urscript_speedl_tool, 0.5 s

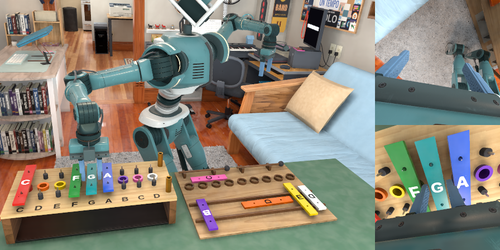R -261 568 844, 0 100 0, 97 0 25, 36. L 428 410 1644, 0 100 0, -51 0 -86, 110. Base. Camera 704, 3 41 91, 100 -6 0

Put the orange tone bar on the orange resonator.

speedl(in_tool([-0.018, 0.147, -0.071, 0.00, -0.01, -0.42]), a=5) # right
rq_move(178) # right
speedl(in_tool([0.000, 0.000, 0.000, 0.00, 0.00, 0.00]), a=5) # left
rq_move(0) # left
set_base([0.000, 0.000, 0.000])
